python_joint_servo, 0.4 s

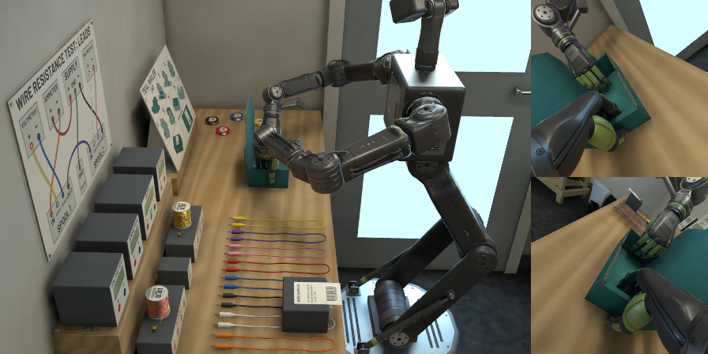R joints 53 51 -63 89 101 -65 -62, 464 -198 16, 1 4 -100, 6 100 4, 50, tips 15 15 124, 21 81 126, 4 79 125, -13 80 122, -28 82 109. L joints 72 23 -85 83 95 -58 -40, 468 -10 35, 1 5 -100, 5 100 5, 4, tips 16 -33 123, 22 -51 124, 5 -52 124, -12 -57 120, -26 -52 108. Torso joints 451. Base. Camera 449 1630 1051, 2 -85 -53, -100 -2 0
right.servo_j([0.931, 0.891, -1.096, 1.557, 1.771, -1.132, -1.077])
right.gripper.move(0.050)
right.move_thumb(0.015, 0.015, 0.124)
right.move_index(0.021, 0.081, 0.126)
right.move_middle(0.004, 0.079, 0.125)
right.move_ring(-0.013, 0.080, 0.122)
right.move_little(-0.028, 0.082, 0.109)
left.servo_j([1.262, 0.407, -1.481, 1.456, 1.657, -1.021, -0.694])
left.gripper.move(0.004)
left.move_thumb(0.016, -0.033, 0.123)
left.move_index(0.022, -0.051, 0.124)
left.move_middle(0.005, -0.052, 0.124)
left.move_ring(-0.012, -0.057, 0.120)
left.move_little(-0.026, -0.052, 0.108)
torso.move(0.451)
base.move(0.000, 0.000, 0.000)

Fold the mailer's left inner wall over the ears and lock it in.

right.servo_j([0.927, 0.880, -1.121, 1.547, 1.736, -1.136, -1.070])
right.gripper.move(0.081)
right.move_thumb(0.015, 0.001, 0.124)
right.move_index(0.022, 0.094, 0.126)
right.move_middle(0.004, 0.103, 0.125)
right.move_ring(-0.013, 0.094, 0.122)
right.move_little(-0.028, 0.094, 0.107)
left.servo_j([1.247, 0.425, -1.461, 1.458, 1.681, -1.018, -0.723])
left.gripper.move(0.000)
left.move_thumb(0.016, -0.032, 0.123)
left.move_index(0.022, -0.052, 0.125)
left.move_ring(-0.012, -0.058, 0.120)
left.move_little(-0.026, -0.053, 0.108)
base.move(0.000, 0.000, -0.001)
